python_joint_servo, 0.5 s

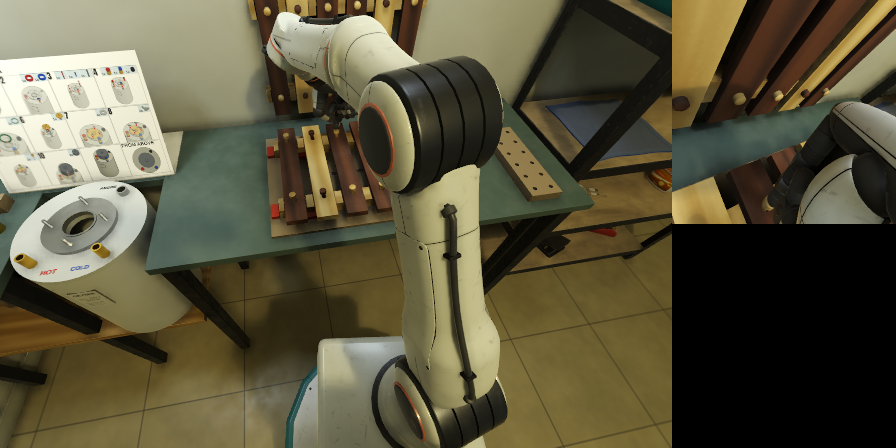R joints -21 26 83 -60 73 63, 720 128 87, 1 -1 -100, 69 -72 1, 0, tips 30 63 114, 25 66 176, 9 62 106, -14 57 94, -31 55 85. Torso joints 367. Camera 14 155 604, 58 -2 -81, -3 -100 0
arm.servo_j([-0.367, 0.447, 1.444, -1.048, 1.273, 1.107])
arm.gripper.move(0.000)
arm.move_thumb(0.030, 0.063, 0.114)
arm.move_index(0.025, 0.066, 0.176)
arm.move_middle(0.009, 0.062, 0.106)
arm.move_ring(-0.014, 0.057, 0.094)
arm.move_little(-0.031, 0.055, 0.085)
torso.move(0.367)

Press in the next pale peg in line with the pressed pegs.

arm.servo_j([-0.365, 0.475, 1.488, -1.044, 1.208, 1.174])
arm.move_thumb(0.030, 0.062, 0.114)
arm.move_index(0.025, 0.069, 0.177)
torso.move(0.366)
